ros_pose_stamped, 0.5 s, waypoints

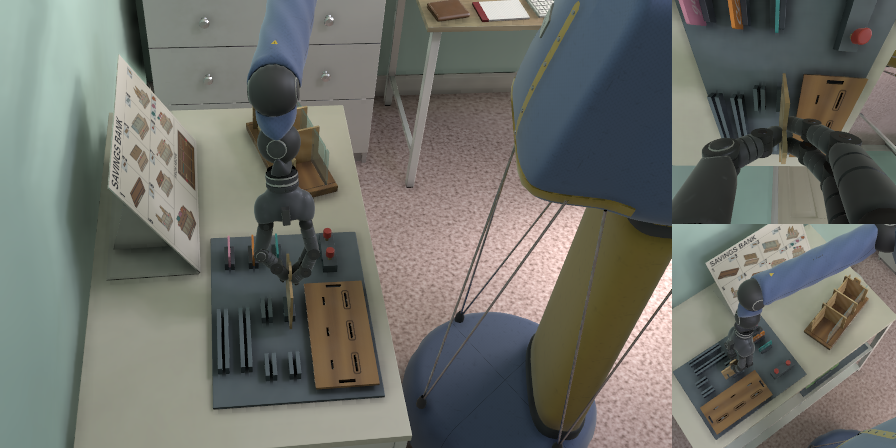R 583 299 928, -14 33 -93, -97 -24 6, 0, tips 0 -12 175, 15 9 177, -15 9 178. Camera 466 1281 2110, 3 -69 -73, -99 -10 6
pose: {position: {x: 0.5835, y: 0.2988, z: 0.9278}, orientation: {x: -0.770, y: 0.611, z: 0.159, w: 0.090}}
gripper: {position: 0.0000}
thumb: {thumb_x: 0.0000, thumb_y: -0.0116, thumb_z: 0.1752}
index: {index_x: 0.0152, index_y: 0.0094, index_z: 0.1771}
middle: {middle_x: -0.0152, middle_y: 0.0093, middle_z: 0.1776}

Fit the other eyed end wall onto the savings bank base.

pose: {position: {x: 0.5856, y: 0.1667, z: 1.0085}, orientation: {x: -0.560, y: 0.797, z: 0.149, w: 0.169}}
thumb: {thumb_x: 0.0000, thumb_y: 0.0159, thumb_z: 0.1593}
index: {index_x: 0.0152, index_y: -0.0125, index_z: 0.1662}
middle: {middle_x: -0.0152, middle_y: -0.0129, middle_z: 0.1663}
